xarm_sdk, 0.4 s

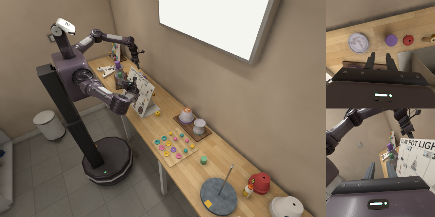R 373 -40 275, 8 100 -3, 90 -9 -42, 33. L 632 257 175, 10 -3 -99, -28 -96 0, 32. Base. Camera 13 -1211 1034, 38 63 -68, 84 -55 -4
right.set_servo_cartesian([373.5, -39.6, 275.1, -94.2, -64.9, -0.9])
right.set_gripper_position(255)
left.set_servo_cartesian([631.9, 257.3, 174.6, -179.9, -6.2, -16.2])
left.set_gripper_position(244)
base.move(0.0, 0.0, 0.0)

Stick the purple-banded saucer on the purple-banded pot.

right.set_servo_cartesian([373.5, -38.8, 275.1, -94.0, -64.9, -1.0])
left.set_servo_cartesian([648.2, 308.4, 102.3, -179.9, -8.9, -9.7])
base.move(0.0, -0.1, 0.0)
